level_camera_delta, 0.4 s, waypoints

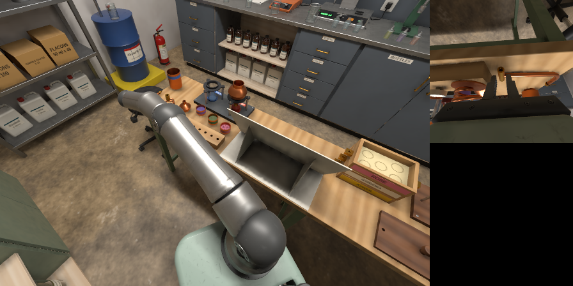R -287 671 729, 40 77 51, -81 2 59, 19. Base. Head -21 53. Camera 704, 0 80 60, 100 0 0

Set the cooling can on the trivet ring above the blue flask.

R500515500499501500500
